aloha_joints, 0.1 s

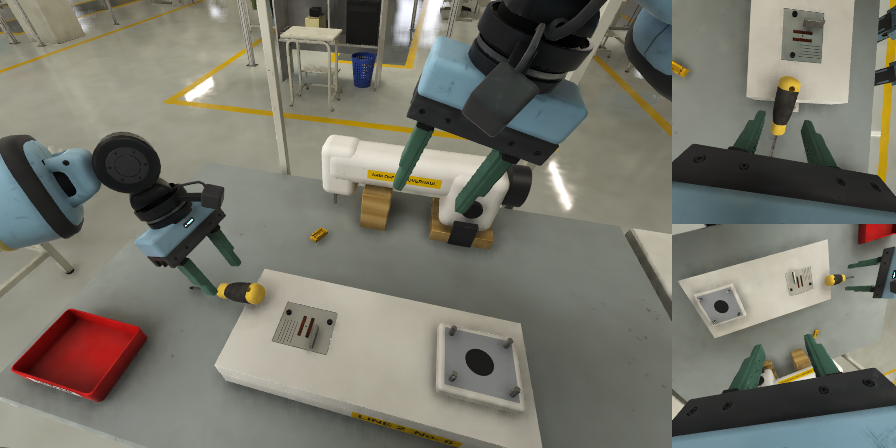R joints 123 30 -72 108 -76 96 -87, 423 -64 331, 12 22 -97, 17 96 23, 56. L joints 98 57 -81 107 103 -78 120, 448 223 114, -11 -38 -92, -95 30 -1, 51. Torso joints 457. Base. Head 6 45. Camera 163 8 527, 71 7 -70, 10 -99 0
[1.711, 0.996, -1.417, 1.864, 1.801, -1.363, 2.087, 0.46, 2.153, 0.517, -1.256, 1.888, -1.323, 1.673, -1.513, 0.51, 0.457, 0.000, 0.000, 0.000, 0.100, 0.778]

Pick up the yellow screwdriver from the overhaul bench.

[1.701, 0.987, -1.460, 1.905, 1.750, -1.280, 2.135, 0.43, 2.154, 0.517, -1.256, 1.888, -1.322, 1.673, -1.513, 0.51, 0.457, 0.000, 0.000, 0.000, 0.101, 0.779]
